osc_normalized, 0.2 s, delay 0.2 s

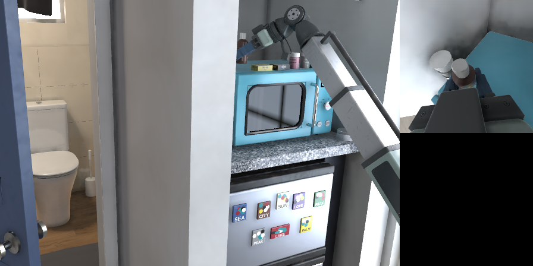R 802 179 1465, 60 57 -56, 69 -72 0, 41. Camera -403 955 1592, 85 -45 -27, -46 -89 2

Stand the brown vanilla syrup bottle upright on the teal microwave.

[0.116, -0.053, 0.003, 0.006, 0.001, -0.216, 0.34]
